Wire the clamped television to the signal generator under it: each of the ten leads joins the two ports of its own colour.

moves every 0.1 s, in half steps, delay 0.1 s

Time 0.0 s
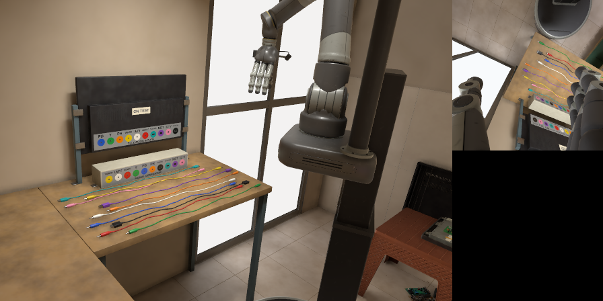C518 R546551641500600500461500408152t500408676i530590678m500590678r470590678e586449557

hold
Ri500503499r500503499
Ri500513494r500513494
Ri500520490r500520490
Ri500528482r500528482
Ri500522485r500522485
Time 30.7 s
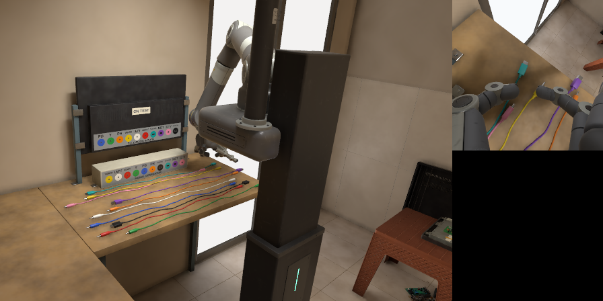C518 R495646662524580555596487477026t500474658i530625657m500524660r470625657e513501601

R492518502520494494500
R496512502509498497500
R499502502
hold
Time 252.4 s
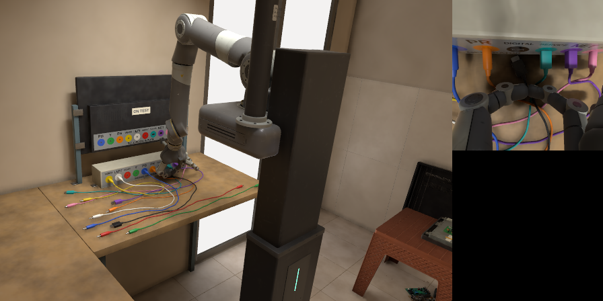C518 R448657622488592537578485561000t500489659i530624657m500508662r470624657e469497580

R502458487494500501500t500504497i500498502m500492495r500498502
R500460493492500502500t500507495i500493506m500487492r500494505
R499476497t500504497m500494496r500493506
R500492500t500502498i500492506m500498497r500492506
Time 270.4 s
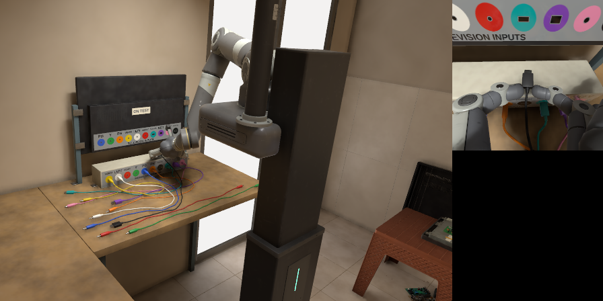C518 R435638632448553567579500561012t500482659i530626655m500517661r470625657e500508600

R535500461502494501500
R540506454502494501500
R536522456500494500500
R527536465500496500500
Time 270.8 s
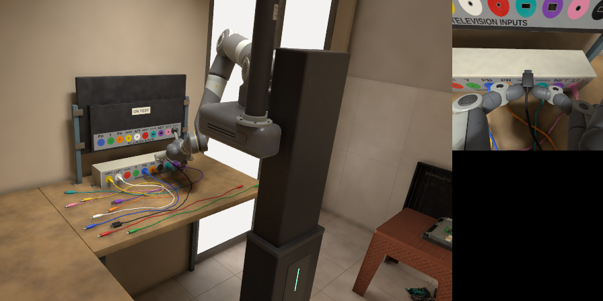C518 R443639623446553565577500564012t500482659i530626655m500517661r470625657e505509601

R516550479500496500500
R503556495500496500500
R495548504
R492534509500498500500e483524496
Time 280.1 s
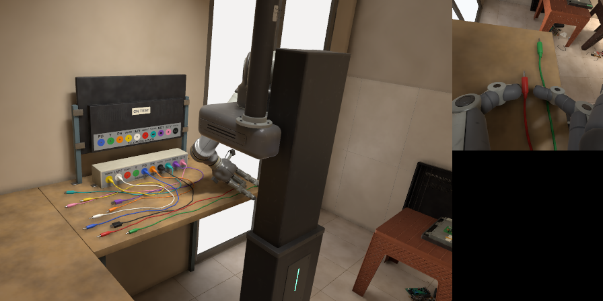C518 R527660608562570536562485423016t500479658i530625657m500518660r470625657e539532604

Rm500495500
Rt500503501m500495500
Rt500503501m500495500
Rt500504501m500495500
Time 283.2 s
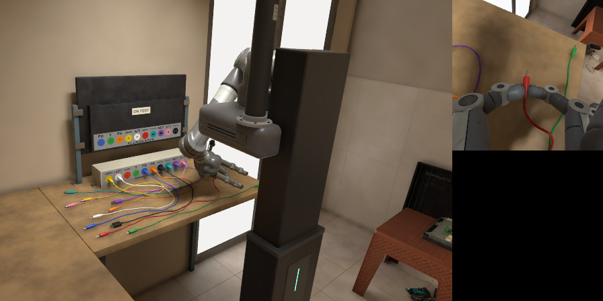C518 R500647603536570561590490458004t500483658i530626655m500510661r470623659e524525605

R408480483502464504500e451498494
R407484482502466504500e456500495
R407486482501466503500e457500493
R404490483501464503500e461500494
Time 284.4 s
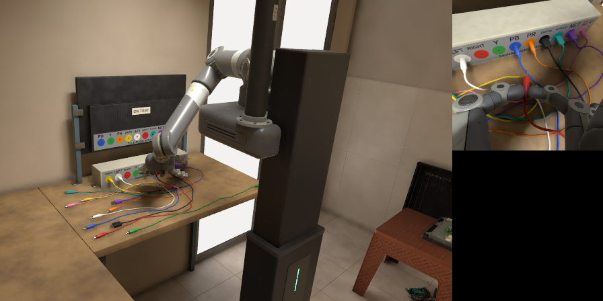C518 R435644591476570567593496538004t500483658i530626655m500510661r470623659e497526599

R424524496497464505500
R432528501498466503500
R447530508498474503500
R460528514496484502500
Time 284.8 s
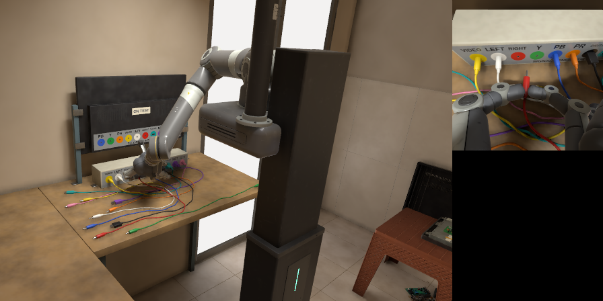C518 R418650590458570558580499560004t500483658i530626655m500510661r470623659e491526597

R481518511497492501500
hold
R502500501
hold
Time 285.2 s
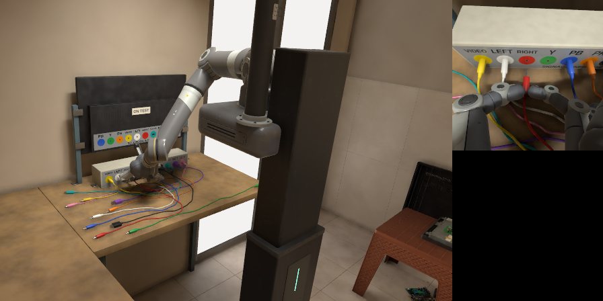C518 R414653592455570555577499564004t500483658i530626655m500510661r470623659e490527596

R498500503
R492500512500496500500
R488500518497492501500
R491500518497494501500
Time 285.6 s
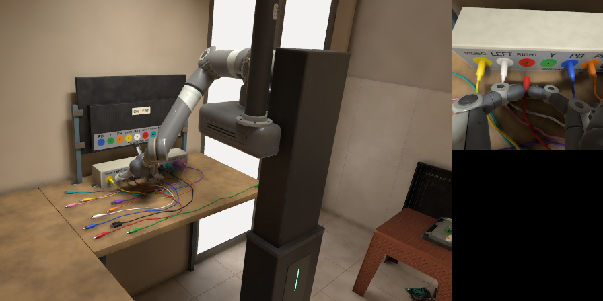C518 R412653594454570554576500566004t500483658i530626655m500510661r470623659e490526597

R491500513
R491500511
R493498507
R497498505
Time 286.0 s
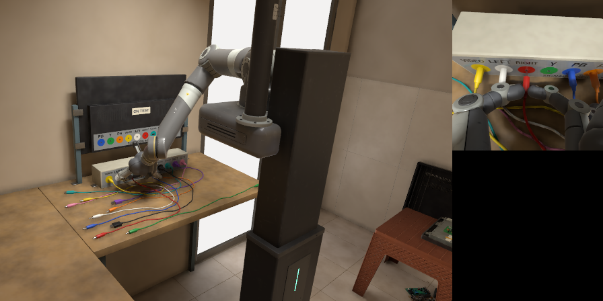C518 R410653597452571552574501567004t500483658i530626655m500510661r470623659e490525597

R497500505
R497500505
hold
hold
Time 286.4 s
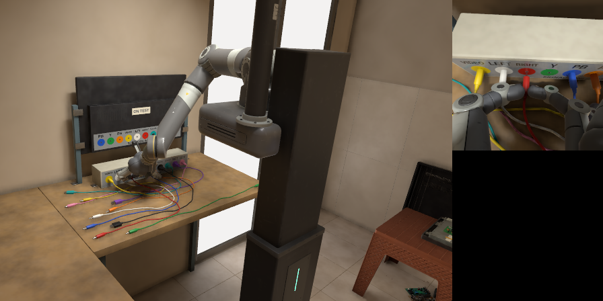C518 R410653597452571552574501567004t500483658i530626655m500510661r470623659e490525597

hold
R496500507
R493500510
R491500513
R492500512
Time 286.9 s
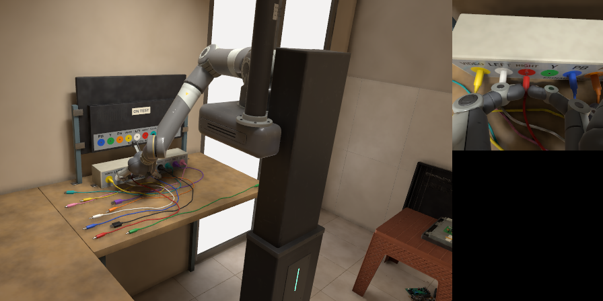C518 R409653598453571552574501567004t500483658i530626655m500510661r470623658e489525596

R493498510
hold
hold
R497500505t500502499i500499502m500485489r500501499
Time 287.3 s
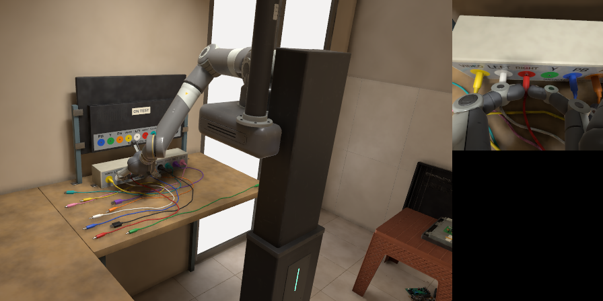C518 R409653598453571552575501567004t500483658i530626655m500510661r470624658e489524596

R499500504t500498500m500508499r500502498
R501500503m500510499
R500500500503498499500t500498499m500512500r500503497
R504502493508500503500t500499500m500505501r500503496
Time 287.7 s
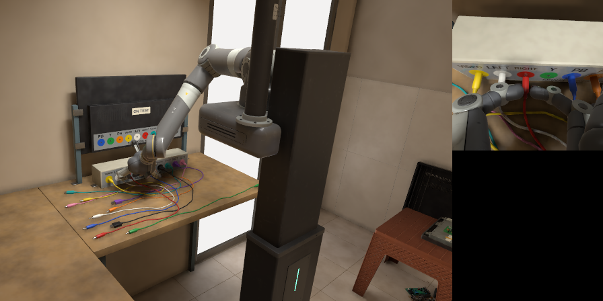C518 R409653598453571552575501566011t500481658i530625657m500516659r470623658e489525596

R510504488513502506500m500500501r500503496
R512508486514502507500m500497501r500504495
R509510487513504506500m500498500r500504496
R505508492509502504500r500503497
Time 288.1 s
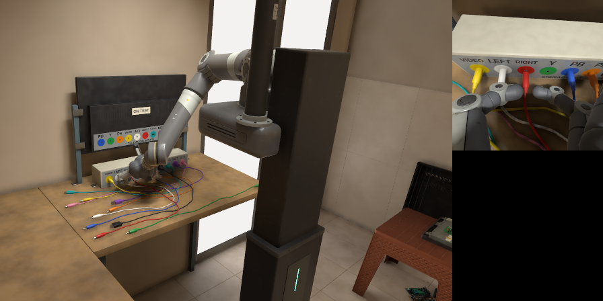C518 R411654596451564559576498565014t500481658i530625657m500518660r470622659e489530596

hold
hold
Rr500503497
Rt500504500m500496500
Rt500505500m500495500
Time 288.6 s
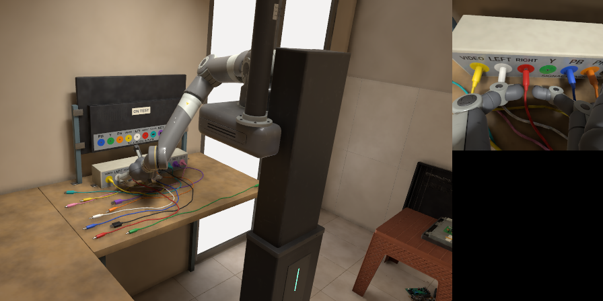C518 R411654596450561561576497565013t500481658i530625657m500517660r470621661e489534596

Rm500495500r500504496
Rt500504500m500495500
Rt500504500m500495500
Rt500504500m500495500
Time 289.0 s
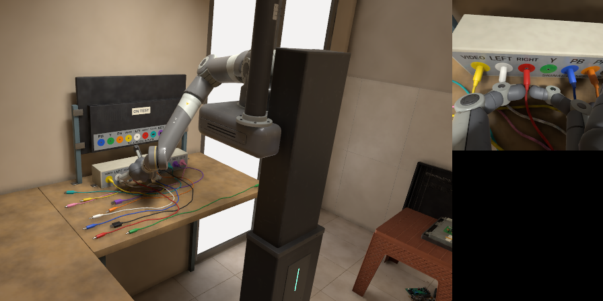C518 R411654595450561561576497565004t500485658i530625657m500512660r470620661e489534595

Rt500505499m500495500
R496502507t500502499m500495499
R490502512t500500499m500494499
R486502517t500504497i500499501m500494496r500504496
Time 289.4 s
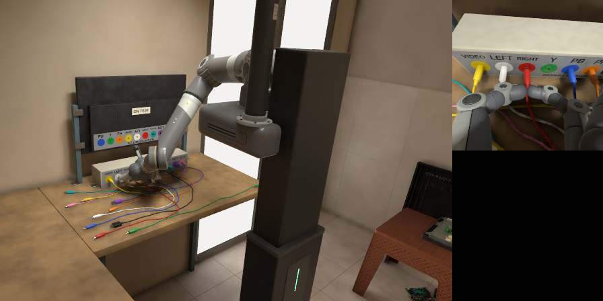C518 R411654595450562561576497565000t500487659i530625657m500509661r470620661e489534595

R483500522i500497502r500503497
R480500527i500497503r500502498
R478500531t500504499i500497503
Ri500496503r500503498
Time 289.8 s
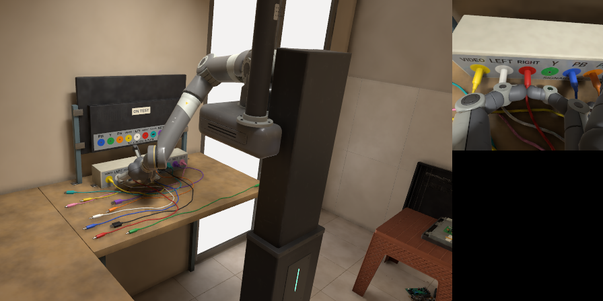C518 R409655596450562560576497565000t500487657i530622659m500508659r470618662e488533595

Ri500499501m500494499
Ri500499500
Ri500498501r500501499
Ri500499501
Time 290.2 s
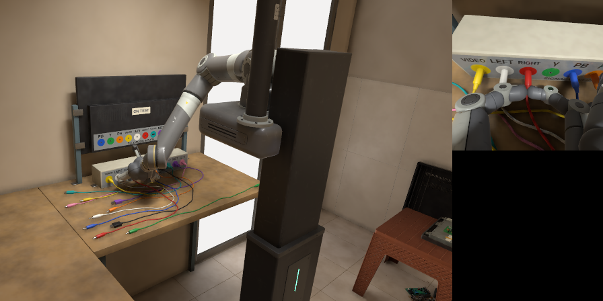C518 R409654597450562560575497566000t500487657i530620661m500509659r470621661e488533595

R485500523i500499501
R493500514t500500501i500501499m500498500r500501499
R501500506t500494501i500503497m500506501r500503498
R502502504t500491502i500506495m500512501r500504496
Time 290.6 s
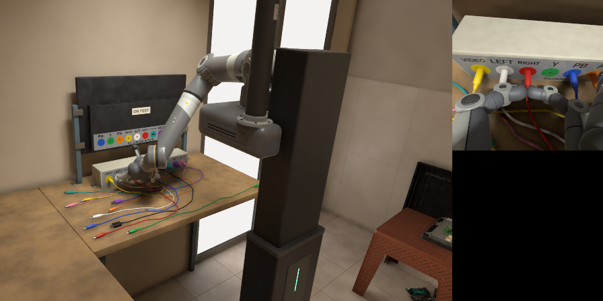C518 R410654597449562560575497566000t500486657i530619662m500509659r470621660e488533595

R501502503t500490502m500513501r500503497
R501492498t500491501m500508501r500502498
R504480493t500492500i500501499r500505496
R510470485t500493500
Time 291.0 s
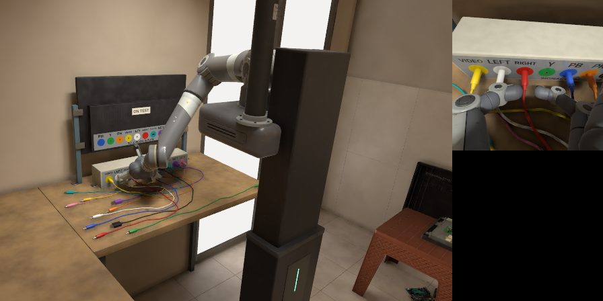C518 R411653597450561561576497565019t500478658i530624657m500521660r470621660e489533596

R517462485500504500500t500498501r500503497
R531458489499512497500t500501501
R545456493499522497500
R555458500499530497500t500502500
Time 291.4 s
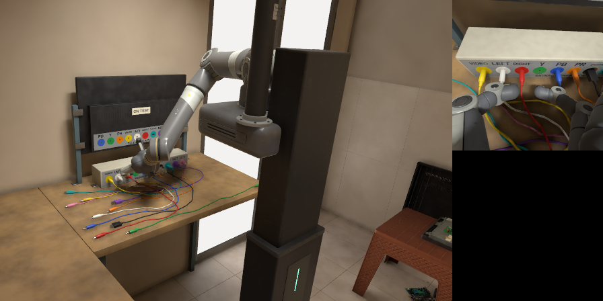C518 R416644594455562564580497560022t500475658i530625657m500521660r470625657e492528597

R564464504499536497500
R574470508501538496500e533510512
R582476513501538496500e537510512
R589480517499538497500
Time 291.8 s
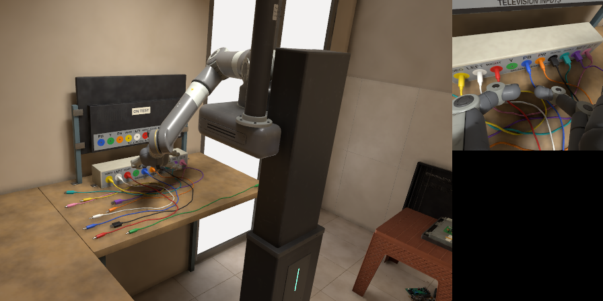C518 R432636595474564573593495537021t500476658i530625657m500521660r470625656e498527600

R592484517499536497500
R596490517498536496500
R599494517498538496500e535492509
R602498516501538496500e537494510
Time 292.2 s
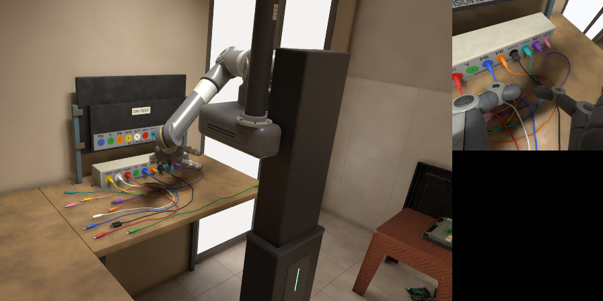C518 R453633599496566575599493511021t500476658i530625657m500521660r470625656e507525602

R602502516501536496500e539494509
R600504515498534496500e539488506
R600508515498534496500e543488507
R601512513498536496500e549496506
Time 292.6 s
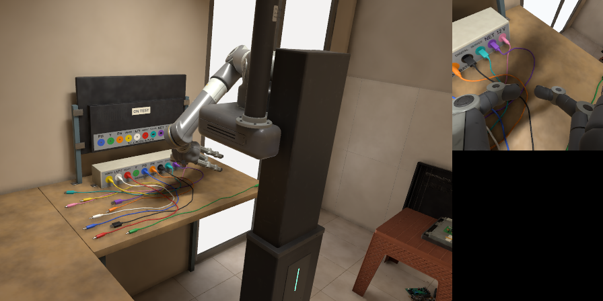C518 R476633602517567573599491486021t500476658i530625657m500521660r470625656e516523604

R599516512497536498500e548498503
R599516512497534498500e555492503
R599518512497534498500e559496501
R598522511497534498500e560498499
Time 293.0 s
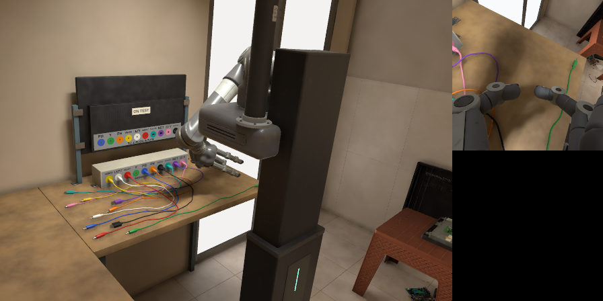C518 R499637605536568564591489460021t500476658i530625657m500521660r470625656e528522605

R597524509497536498500e563506496
R593524511497536498500e564504494
R588526512496536499500e559506491
R581524512496536499500e557504489
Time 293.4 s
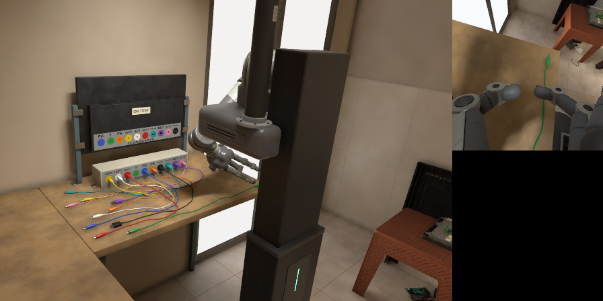C518 R521643607552569550577487437021t500476658i530625657m500521660r470625656e542523604

R572526511496534499500e550506490
R559526512497526501500e541514489
R546524511497520501500e533514490
R524516506e520508494
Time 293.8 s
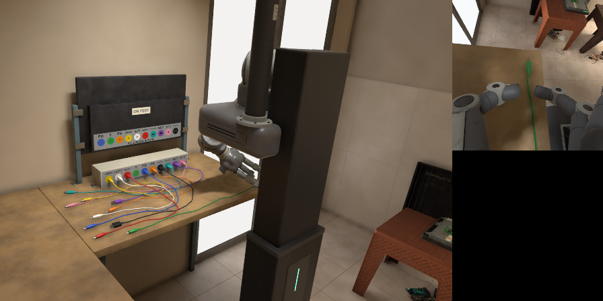C518 R536648609562570535560485421021t500476658i530625657m500521660r470625656e554525602

R508504503500502500500
hold
hold
R518514512
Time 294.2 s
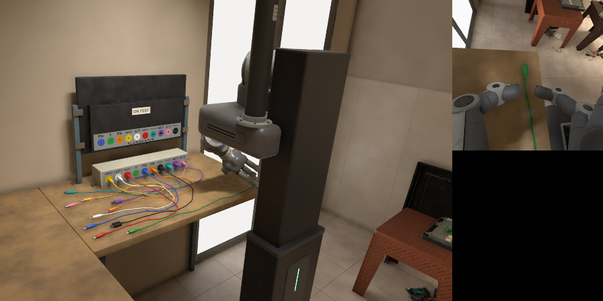C518 R538650609563570533558485420021t500476658i530625657m500521660r470625656e556526601

R538530522500498500500e531518489
R542534523500496500500e535522487
R536532519e527522489
R526528512e517518492
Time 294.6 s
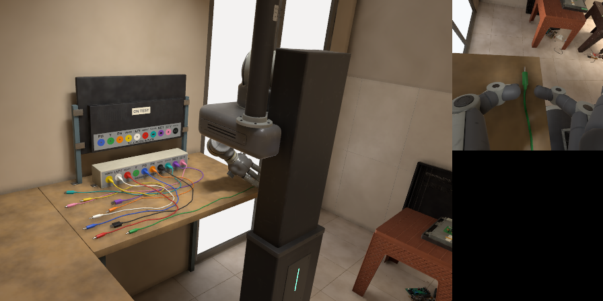C518 R545656614563570534559485421021t500476658i530625657m500521660r470625656e561529599

R516522508e512518493
R508512503
hold
R500500500
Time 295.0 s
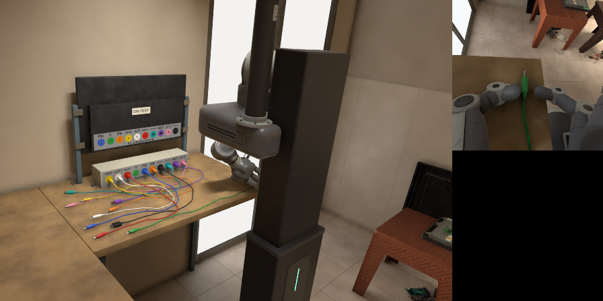C518 R549660615563570534559485421021t500476658i530625657m500521660r470625656e564532598

hold
Rt500504500m500496500
R500506500t500505500m500495500
R499512502m500495500
Rt500504500m500495500
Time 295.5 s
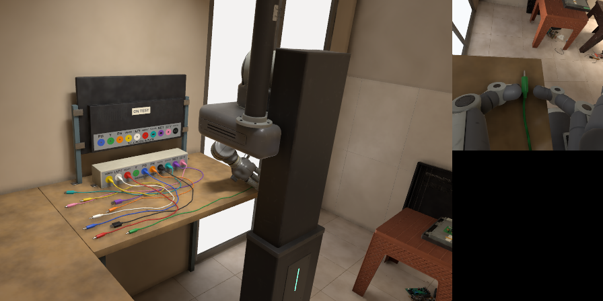C518 R549660615563570534559485421016t500479658i530625657m500518660r470625656e564533598

R499506497500500500500m500495500
Rt500502501m500495500
Rt500503501m500495500
Rt500504501m500495500
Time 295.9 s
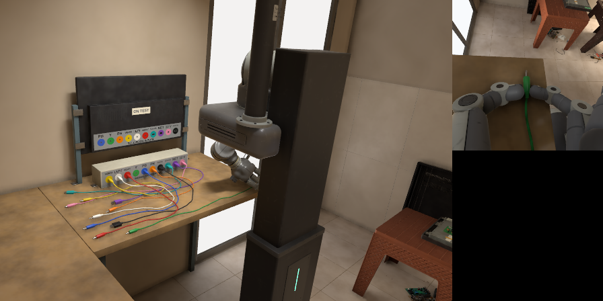C518 R548661616563570535559486421007t500482657i530625657m500513660r470625656e563533598

Rt500499500m500499499
Rt500507496i500496503m500487492r500496503
Rt500515490i500493506m500475482r500493506
R502506497t500521486i500493506m500468474r500493506
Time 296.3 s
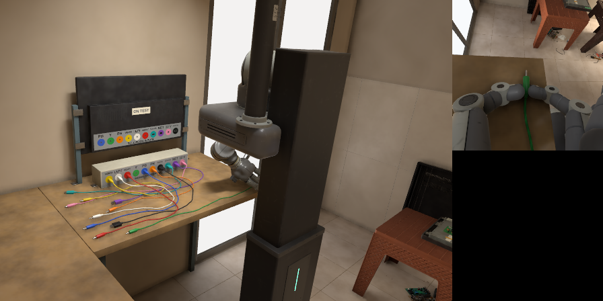C518 R548661616563570535559486421005t500483658i530624657m500511660r470624657e563533598

Ri500492506r500492506
Rt500522486i500492506m500466474r500492506
Rt500522485i500492506r500492506
Ri500508493r500508494
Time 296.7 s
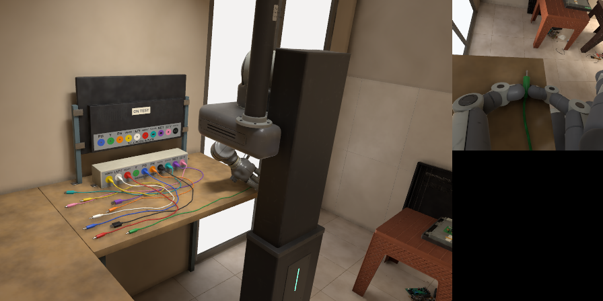C518 R548661616562570535559486421004t500483658i530615665m500511660r470615665e564533598

Ri500514489m500467473r500513489
Rr500513489
hold
hold
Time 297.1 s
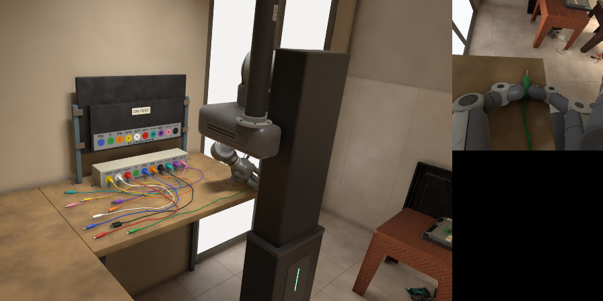C518 R548661616563570535559486421004t500483658i530626656m500510661r470625657e564533598

hold
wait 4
R492492495500498500500
R478476493500496500500
R463466495500484500500e486478507
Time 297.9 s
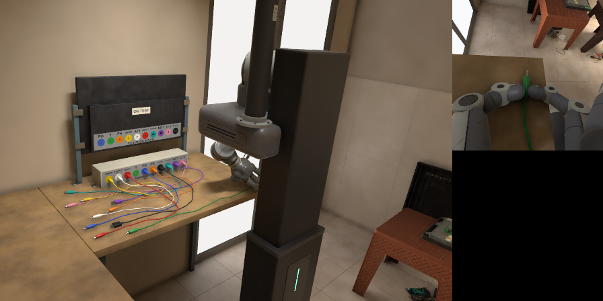C518 R547660615562570535560486421004t500483658i530626656m500510661r470626655e563532598

R451468492502470501500e487484506
R440470489502466501500e480486509
R431470488502466501500e469488511
R421472486503464502500e461490513
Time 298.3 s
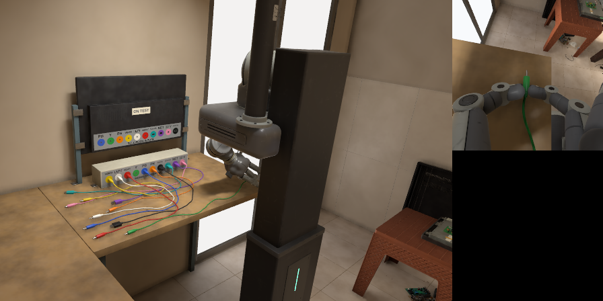C518 R537653614554570546574487434004t500483658i530626656m500510661r470626655e560528600

R416476486503464502500e456496512
R412478485502466501500e454498513
R407478485501466503500e453500510
R406480484501464503500e453496510
